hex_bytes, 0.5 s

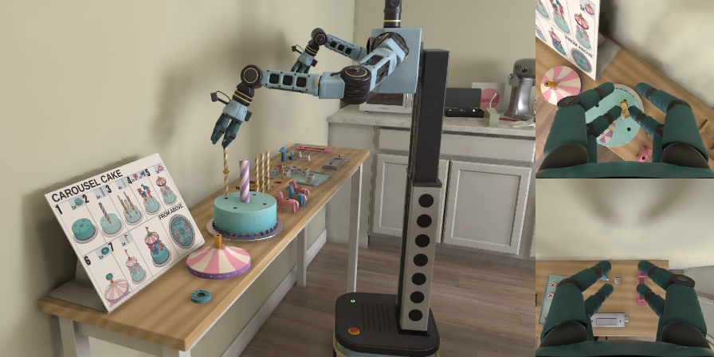R 135 240 2441, -46 87 20, 39 0 92, 34, tips 19 -25 131, 19 25 131, -19 25 131, -19 -25 131. L -150 341 1516, -48 87 -10, -21 0 98, 28, tips 19 22 131, 19 -21 131, -19 -11 130, -19 12 130. Base. Camera 1483, 0 29 96, 100 0 0

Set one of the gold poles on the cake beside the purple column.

800800800800800800B128008008008008008008008008008008008007F78238447EC7EF7F4C05800800800800800800800800800800800800800800800
